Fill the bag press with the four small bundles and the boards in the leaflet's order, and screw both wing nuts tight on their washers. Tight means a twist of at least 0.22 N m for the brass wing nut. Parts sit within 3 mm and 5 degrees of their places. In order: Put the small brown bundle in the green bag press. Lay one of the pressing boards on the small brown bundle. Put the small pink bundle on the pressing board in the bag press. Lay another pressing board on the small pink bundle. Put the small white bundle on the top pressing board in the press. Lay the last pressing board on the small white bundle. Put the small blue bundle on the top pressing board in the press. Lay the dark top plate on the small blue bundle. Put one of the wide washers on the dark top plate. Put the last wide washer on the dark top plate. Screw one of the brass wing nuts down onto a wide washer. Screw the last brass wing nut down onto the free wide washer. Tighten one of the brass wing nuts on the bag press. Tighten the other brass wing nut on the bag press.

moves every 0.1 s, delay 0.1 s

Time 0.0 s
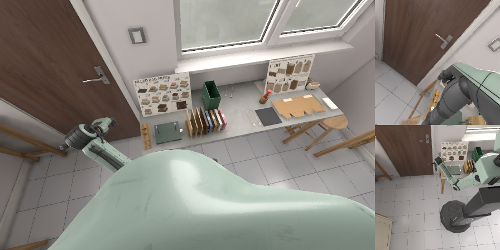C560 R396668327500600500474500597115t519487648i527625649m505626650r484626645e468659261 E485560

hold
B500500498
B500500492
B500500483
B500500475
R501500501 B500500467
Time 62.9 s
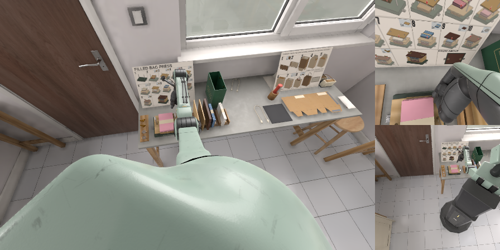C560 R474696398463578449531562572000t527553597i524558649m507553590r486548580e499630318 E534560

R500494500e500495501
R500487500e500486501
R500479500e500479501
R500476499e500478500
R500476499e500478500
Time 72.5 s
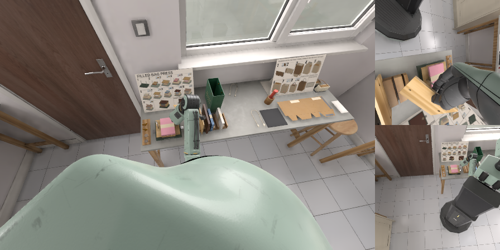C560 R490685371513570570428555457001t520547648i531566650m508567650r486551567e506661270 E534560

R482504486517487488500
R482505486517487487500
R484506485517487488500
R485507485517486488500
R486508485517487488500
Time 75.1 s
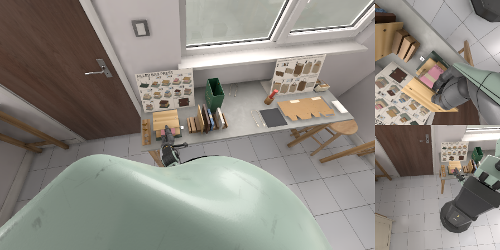C560 R466701357473492596496600507001t520546649i531566650m508567649r486551567e517663223 E534560

R500505500
R500503500t503519493i498492497
hold
hold
R501500501497501500500
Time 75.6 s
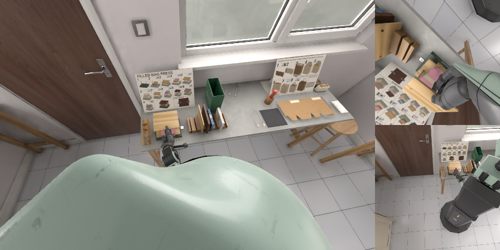C560 R466703357473492596496600507001t520546649i531566650m508566649r486551567e517663223 E534560

R500502501493500499500
R499505500492500499500
R500508499492500499500
R500509500495500500500
R500509501498500500500
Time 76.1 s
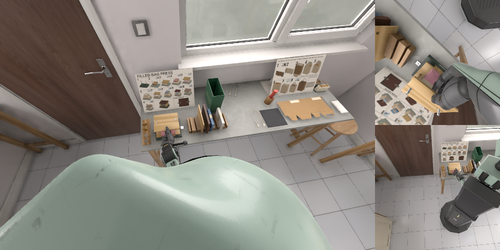C560 R466706357473504596498600495001t520546649i531566650m508566649r486551567e516664225 E534560

R501508500
R501505500
hold
hold
hold
Rt502510497i499495498m499496498
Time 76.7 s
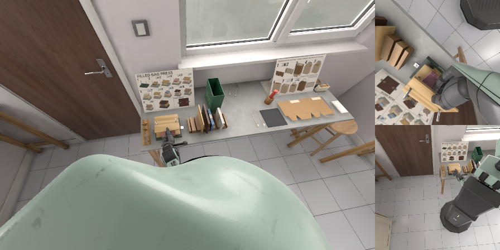C560 R467709357473505596498600494001t520546649i531566650m508566649r486551567e515664226 E534560

Rt500501500i500499500m500499500
R500499500t500499500i500501500m500501500
hold
R500499498t500500499i500501500m500501500
R500500497i500501500m500501500
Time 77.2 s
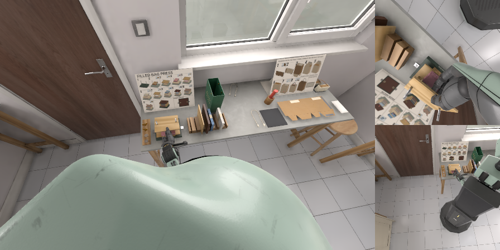C560 R467709357473505596498600494005t520544649i531568650m508568650r486551567e515664226 E534560

R501501496t500495500i500505500m500505500r500500501
R501502495t500494500r500498506
R501504495t500496500r500499506
R501506495t500499500r500499506
R501509494r500499506
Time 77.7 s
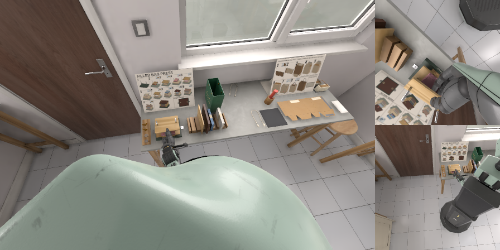C560 R467710354473505596498600494015t520539649i531573650m508573650r486550573e516664224 E534560

R501511493i500499500r500499506
R501509490
R502505487
R502500487
R502497487
